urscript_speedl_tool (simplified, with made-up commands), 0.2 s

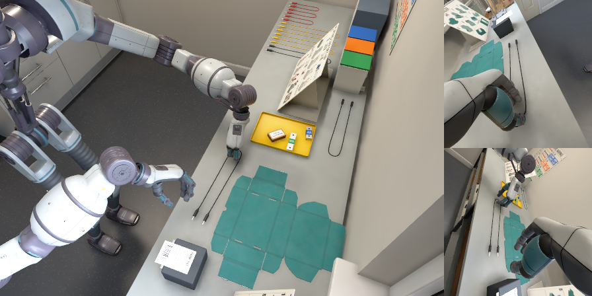R -158 903 501, 20 94 -28, 82 0 57, 30, tips 22 33 153, 30 83 154, 6 83 154. L 38 1064 827, 3 97 22, 13 -23 97, 31, tips 21 -32 153, 30 -84 155, 6 -84 154. Base. Camera 1878, -1 79 61, 100 1 0

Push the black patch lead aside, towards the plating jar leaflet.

right: speedl(in_tool([0.000, 0.000, 0.000, 0.00, 0.00, 0.00]), a=5)
right: rq_move(191)
right: set_thumb([0.000, 0.000, 0.000])
right: set_index([0.000, 0.000, 0.000])
right: set_middle([0.000, 0.000, 0.000])
left: speedl(in_tool([-0.002, 0.008, 0.025, 0.00, 0.00, 0.00]), a=5)
left: rq_move(189)
left: set_thumb([0.000, 0.000, 0.000])
left: set_index([0.000, 0.000, 0.000])
left: set_middle([0.000, 0.000, 0.000])
set_base([0.000, 0.000, 0.00])
